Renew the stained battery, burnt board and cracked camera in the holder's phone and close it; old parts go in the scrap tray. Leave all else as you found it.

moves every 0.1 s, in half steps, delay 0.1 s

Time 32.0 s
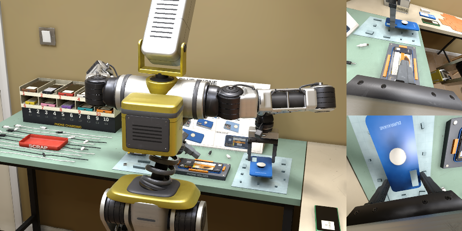C519 R591704693500600500403500523080e622620634 L528699694581550469465500407000e430626728

R512542500
R502530500
R500516500
R500508500
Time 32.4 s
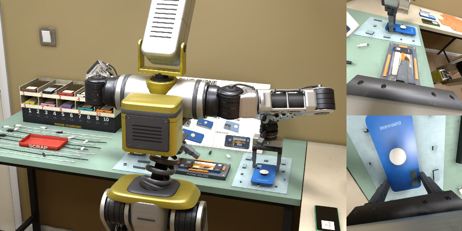C519 R593711693500600500404500528080e622622636 L528699694581550469464500407000e430626728

R500504500
R500502500
R498502500500500500510
hold
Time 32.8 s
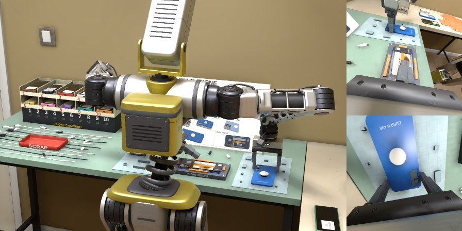C519 R594712693500600500404500528080e621622636 L528699694581550469464500407000e430626728

R500500500
hold
hold
hold
R500488500 L510510496
